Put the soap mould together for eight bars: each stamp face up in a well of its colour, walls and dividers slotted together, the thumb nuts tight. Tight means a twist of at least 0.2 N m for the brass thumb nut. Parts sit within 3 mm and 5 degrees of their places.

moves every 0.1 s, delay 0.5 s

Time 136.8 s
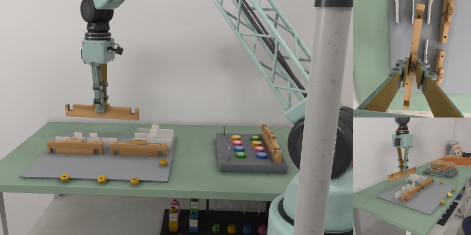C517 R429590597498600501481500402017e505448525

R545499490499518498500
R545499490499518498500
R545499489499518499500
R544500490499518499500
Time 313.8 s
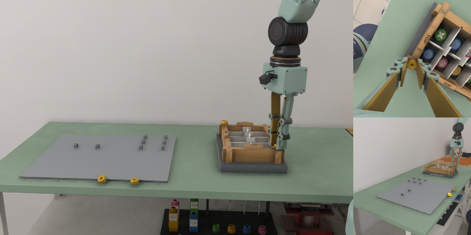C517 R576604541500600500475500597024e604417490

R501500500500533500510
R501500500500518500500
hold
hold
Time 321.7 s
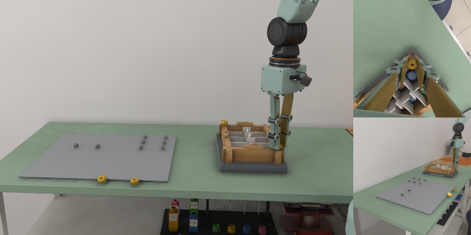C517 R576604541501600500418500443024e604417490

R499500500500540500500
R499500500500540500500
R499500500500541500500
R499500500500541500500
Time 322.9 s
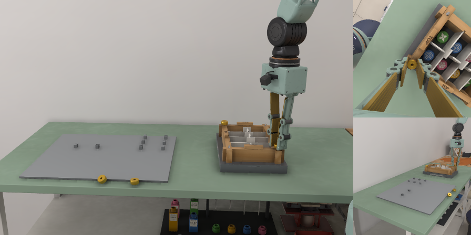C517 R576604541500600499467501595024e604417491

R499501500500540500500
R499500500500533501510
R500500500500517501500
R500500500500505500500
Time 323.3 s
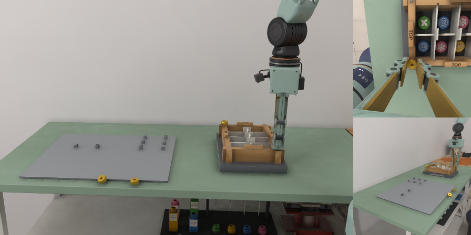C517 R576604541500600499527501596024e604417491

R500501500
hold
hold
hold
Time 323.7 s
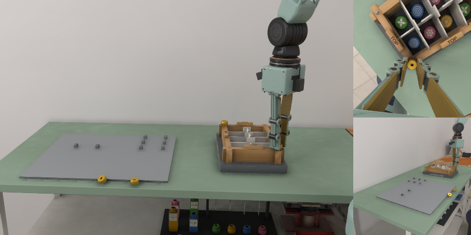C517 R576604541500600500572500569029e604417491

R500500500500483500500
R500500500500466500500
R500500500500460500500
R500500500500459500500
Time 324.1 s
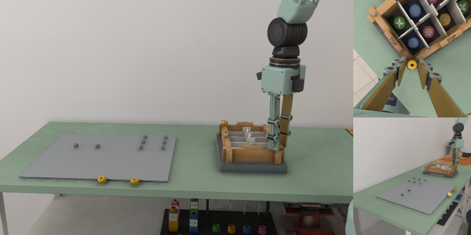C517 R576605541500600500573500568035e604417491

R500499500500460500500
R500499500500460500500
R500500500500460500500
R500501500499460500500
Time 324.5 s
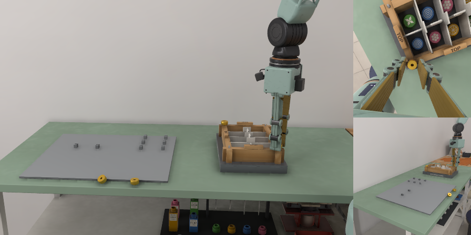C517 R576605541500600500547500588035e604417491

R500500500499460500500
R500500500500460500500
R500500500500460500500
R500500500500461500500
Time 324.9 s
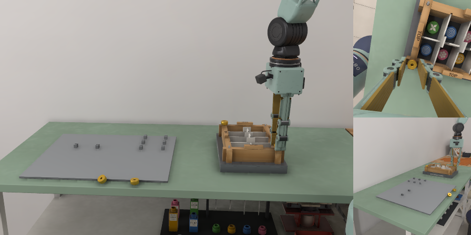C517 R576604541500600500486500599035e604417490

R500500500500461500500
R500499500500460500500
R500500501500460500500
R500500500500460500500
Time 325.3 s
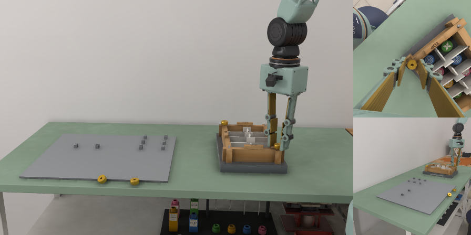C517 R576604541500600500432501573035e604417491

R500500500500460500500
R500500500500460500500
R500500500500461500500
R500500500500461500500
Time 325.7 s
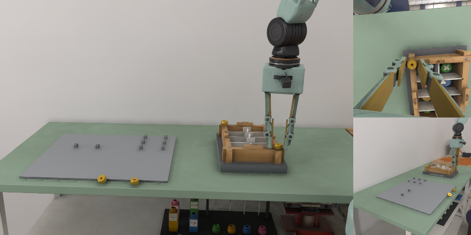C517 R576604541500600500402501520035e604417491

R501500500500460500500
R501500500500460500500
R500500500500460500500
R500499500500460500500
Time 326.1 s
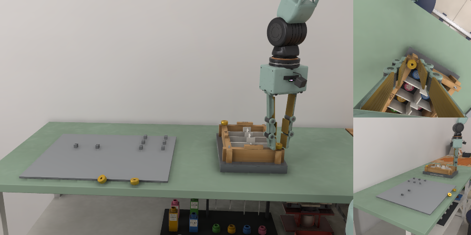C517 R576604541501600500408500460035e604417491

R500500500500460500500
R500500500500460500500
R500500500500461500500
R500500500500461500500
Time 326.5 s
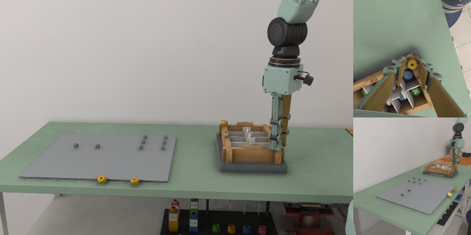C517 R577604541500600500448500414035e604417491

R500500500500460500500
R500500500500463500500
R500500500500477500500
R500500500
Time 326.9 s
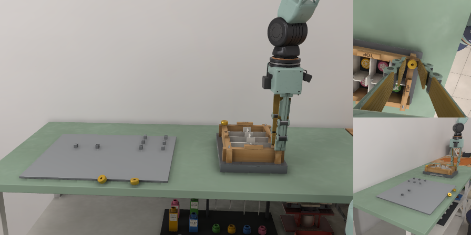C517 R576604541500600500508500400035e604417490

hold
R500500500500501500465
R500500500
hold
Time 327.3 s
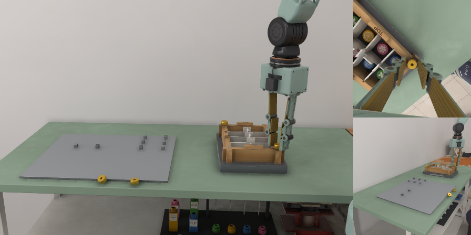C517 R576604541500600500560500420035e604417490

hold
hold
hold
R500500500500517500500
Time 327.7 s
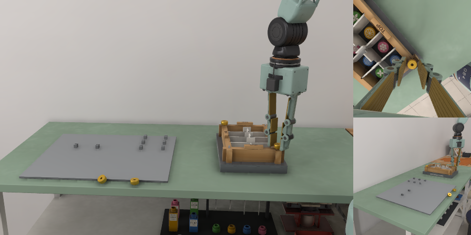C517 R576604541500600500562500421032e604417490

R500500500500534500500
R500500500500539500500
R500500500500539500500
R500500500500539500500
R500500500500539500500
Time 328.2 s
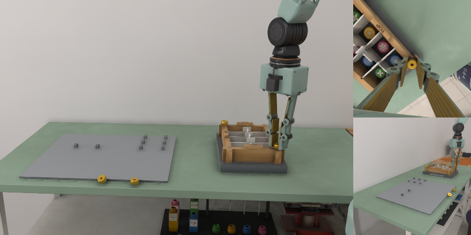C517 R576604541500600500559500419025e604417490

R500500500500539500500
R500500500500539500500
R500500500500539500500
R500500500500540500500
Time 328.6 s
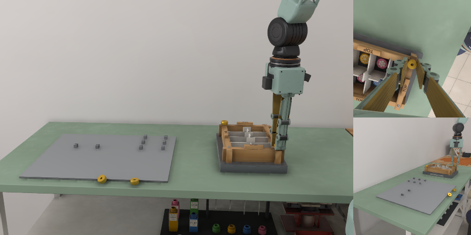C517 R576604541500600500503500400025e604417490

R500500500500540500500
R500500500500539500500
R500500500500539500500
R500500500500539500500
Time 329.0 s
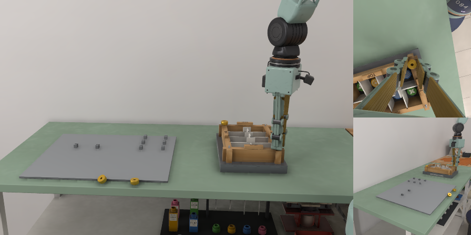C517 R576604541500600500446500416025e604417491

R500500500500540500500
R500500500500541500500
R500500500500541500500
R500500500500540500500
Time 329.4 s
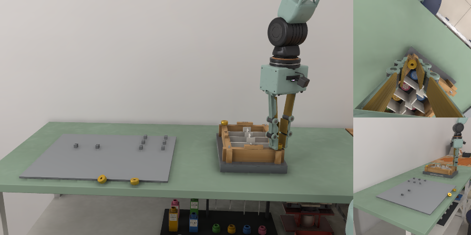C517 R576604541500600500407500462025e604417491

R500500500500534500500
R500500500500518500500
R500500500500505500500
hold
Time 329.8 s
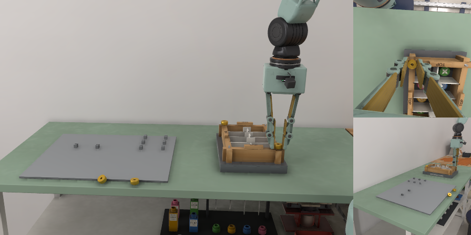C517 R576604541500600500403500523025e604417491

hold
R500500500500511500500
R500500500500523500500
R500500500500527500500
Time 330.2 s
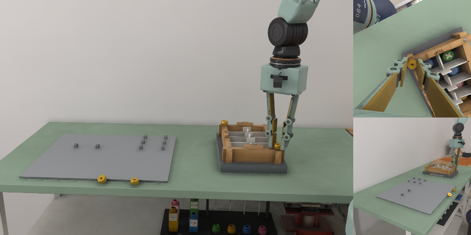C517 R576604541500600500419500559025e604417491

R500500500500527500500
R500500500499527500500
R500500500499526500500
R500500500500520500500
R500500500500513500500
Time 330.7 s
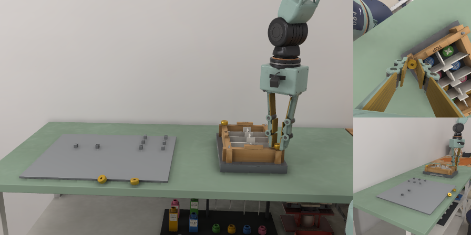C517 R576604541500600500431500572025e604417491

R500500500500509500500
R500500500500509500500
R500500500500510500500
R500500500500497500500
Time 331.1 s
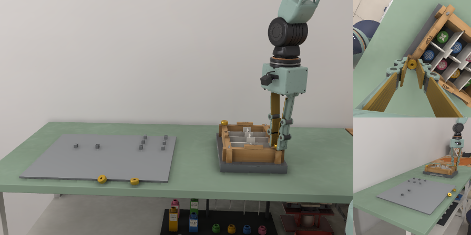C517 R576604541500600499465501594025e604417491

hold
hold
hold
hold
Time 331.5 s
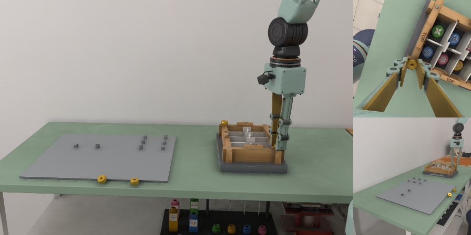C517 R576605541500600500481500598025e604417491

R500500500500512500500
R500500500500523500500
R500500500500527500500
R500500500500527500500
R500500500500527500500
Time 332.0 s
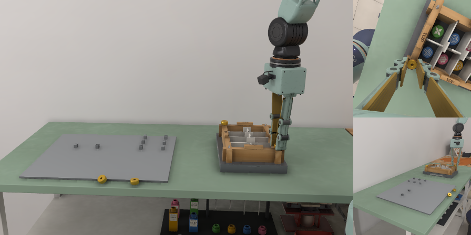C517 R576605541500600500479500598025e604417491

R500500500500526500500
R500500500500516500500
R500500500500506500500
hold
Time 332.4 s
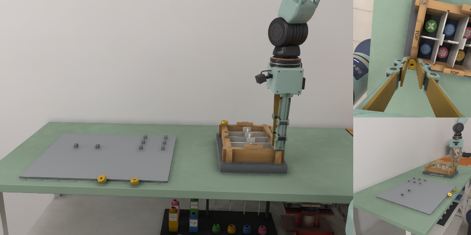C517 R576605541500600500507500600025e604417491

hold
R500500500500500500510
R500500500500500500509
hold
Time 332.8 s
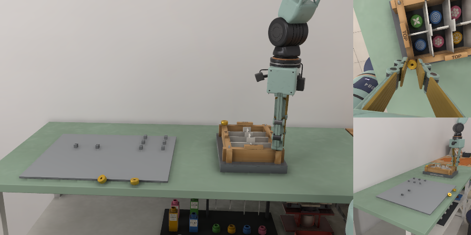C517 R576605541499600500539500592025e604417491

hold
hold
hold
R500495500
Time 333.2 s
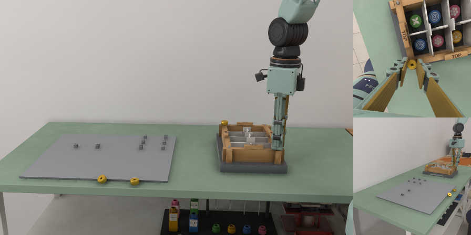C517 R576605541499600500540500592025e604417491

R500489500
R498484499
R493482498500499500500
R480483496499495500500
R467487493499490500500
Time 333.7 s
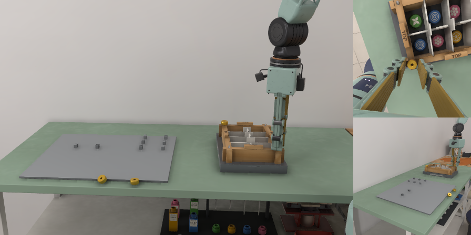C517 R576604541500600500540500592034e604417491

R457492491499483500500
R452495489499476500500
R450498489499471501500
R450500488499469502500
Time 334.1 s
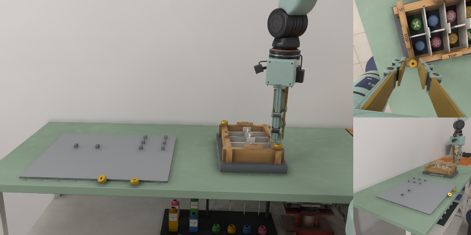C517 R574597540499600500539500592034e607415484

R450501488499469502500
R450501489498469502500
R450501489498469502500
R451501488498469503500
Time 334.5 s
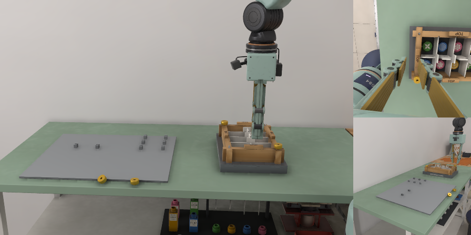C517 R555593536502600501511499599034e601415481

R450501489498469503500
R450501489498469502500
R449501489498469502500
R449501489499469502500
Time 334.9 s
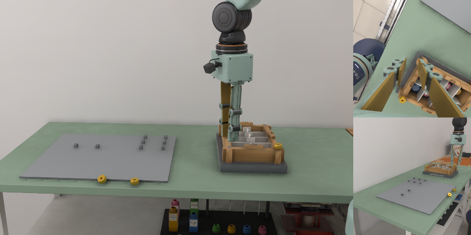C517 R534593531503600501465500594034e590417481

R450501489499469503500
R450502488498469503500
R450503489498469502500
R450506489499470502500
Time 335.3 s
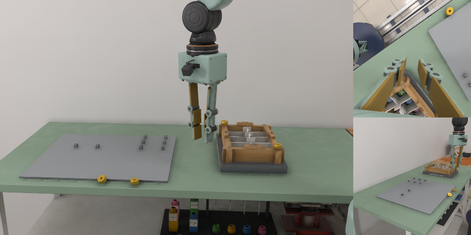C517 R512593526502600501426501567034e578421482

R452511489499470502500
R455518490499471502500
R463526492500478502500
R472531494500485502500
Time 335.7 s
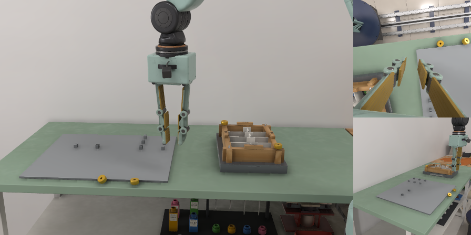C517 R491593521502600500404502526034e565425482

R483530496499492503500
R491527499499497503500
R497518500
R499512500
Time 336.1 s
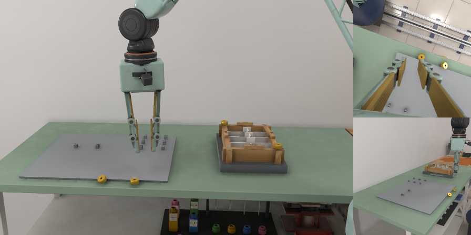C517 R471599517503600500401503483034e550433483

R501505500
hold
hold
hold
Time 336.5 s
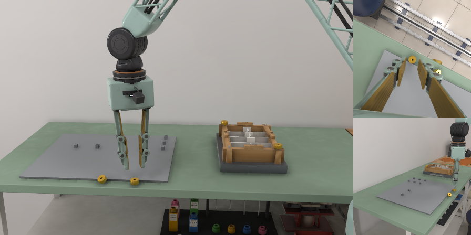C517 R464611515502600500404502473034e539440485

R500500500500499500508
hold
hold
hold
